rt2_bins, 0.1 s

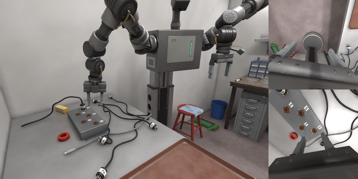R 209 -594 966, -5 -10 -99, 13 99 -11, 52. L 379 78 1089, 0 0 -100, 0 -100 0, 110. Base. Camera 955 -633 1283, -89 32 -32, 34 94 -2

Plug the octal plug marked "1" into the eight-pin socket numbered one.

0 109 125 128 128 125 106 133 128 128 128 128 128 128 0 128 128 128
